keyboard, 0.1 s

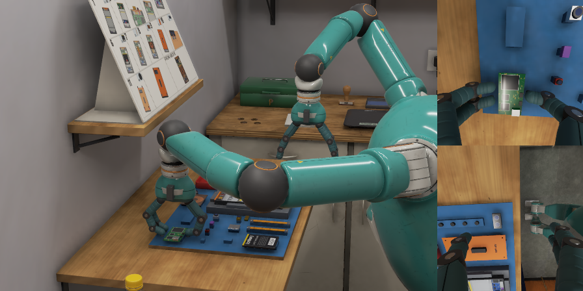R 222 616 1829, 0 100 -1, 97 0 -24, 126, tips 0 -75 146, 12 74 147, -12 74 147. L -111 688 1499, -3 100 1, 97 3 -25, 43, tips 0 30 129, 12 -29 131, -12 -30 131. Base. Camera 1602, -1 30 95, 100 2 0

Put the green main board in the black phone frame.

L> x7 thumb 0 -6 0 index 0 4 0 middle 0 4 0
